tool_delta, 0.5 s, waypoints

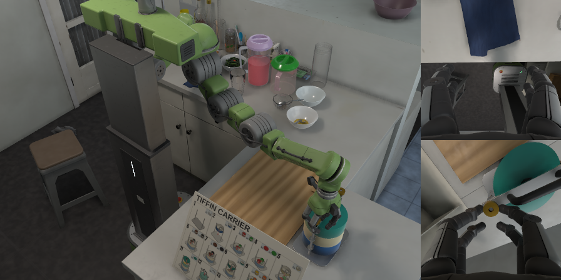R 297 1047 772, -1 100 0, 92 1 38, 25, tips 19 -20 147, 18 21 147, -18 18 147, -18 -18 147. L -161 1102 1852, 0 100 0, 75 0 -66, 126, tips 18 74 147, 18 -74 147, -18 -74 147, -18 74 147. Base. Camera 1253, -3 66 75, 100 5 0

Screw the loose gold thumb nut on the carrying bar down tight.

R501496500499500533483t500512495i500481493m500484493r500516494 L500500500 B500500500
